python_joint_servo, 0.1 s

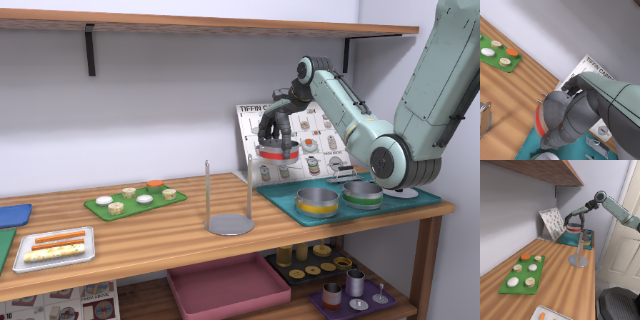R joints 3 16 106 2 -80 -4, 681 -3 182, 9 -1 -100, 100 2 9, 115, tips 23 -7 148, 27 132 145, 4 122 148, -17 116 146. Torso joints 767. Base. Camera -255 544 433, 88 -40 -26, -42 -91 1
arm.servo_j([0.049, 0.280, 1.850, 0.039, -1.396, -0.062])
arm.gripper.move(0.115)
arm.move_thumb(0.023, -0.007, 0.148)
arm.move_index(0.027, 0.132, 0.145)
arm.move_middle(0.004, 0.122, 0.148)
arm.move_ring(-0.017, 0.116, 0.146)
torso.move(0.767)
base.move(0.000, 0.000, 0.000)

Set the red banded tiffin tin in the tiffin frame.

arm.servo_j([-0.024, 0.292, 1.940, 0.012, -1.502, -0.016])
arm.gripper.move(0.100)
arm.move_thumb(0.021, 0.003, 0.149)
arm.move_middle(0.005, 0.114, 0.149)
arm.move_ring(-0.017, 0.111, 0.147)
